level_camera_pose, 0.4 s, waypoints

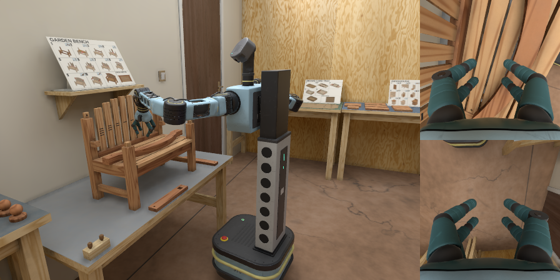R 330 350 1930, 0 100 0, -82 0 57, 44, tips 19 -30 131, 19 30 131, -19 30 131, -19 -30 131. L -364 335 1390, -14 93 35, 95 22 -21, 44, tips 18 30 130, 19 -30 131, -19 -30 131, -19 30 131. Base. Camera 648, -1 27 96, 100 3 0
R582588733500600500418500557044t500500500i500500500m500500500r500500500 L409584597486593535595522479044t500500500i500500500m500500500r500500500 B500500500

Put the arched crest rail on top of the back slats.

R583588733500600500418500557044r500501500 L425583599499600502589501454043i500501500m500501500
